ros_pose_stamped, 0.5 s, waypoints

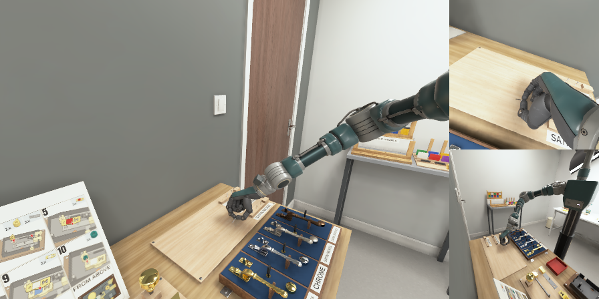R 560 -255 21, 7 40 -91, 99 -17 0, 0, tips 17 37 106, 19 52 108, 7 44 69, -10 41 61, -21 40 55. Base. Camera 302 313 484, 45 -84 -30, -88 -48 1
pose: {position: {x: 0.5605, y: -0.2549, z: 0.0215}, orientation: {x: -0.748, y: -0.631, z: -0.160, w: 0.132}}
gripper: {position: 0.0000}
thumb: {thumb_x: 0.0175, thumb_y: 0.0374, thumb_z: 0.1058}
index: {index_x: 0.0191, index_y: 0.0518, index_z: 0.1080}
middle: {middle_x: 0.0068, middle_y: 0.0437, middle_z: 0.0686}
ring: {ring_x: -0.0099, ring_y: 0.0410, ring_z: 0.0611}
little: {little_x: -0.0211, little_y: 0.0404, little_z: 0.0549}
base: {forward: 0.0000, left: 0.0000, turn_left: 0.000}

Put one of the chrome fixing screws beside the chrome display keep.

pose: {position: {x: 0.5701, y: -0.2692, z: 0.0389}, orientation: {x: -0.738, y: -0.643, z: -0.204, w: 0.016}}
thumb: {thumb_x: 0.0177, thumb_y: 0.0395, thumb_z: 0.1048}
index: {index_x: 0.0189, index_y: 0.0502, index_z: 0.1066}
middle: {middle_x: 0.0066, middle_y: 0.0437, middle_z: 0.0690}
ring: {ring_x: -0.0101, ring_y: 0.0412, ring_z: 0.0609}
little: {little_x: -0.0207, little_y: 0.0404, little_z: 0.0548}
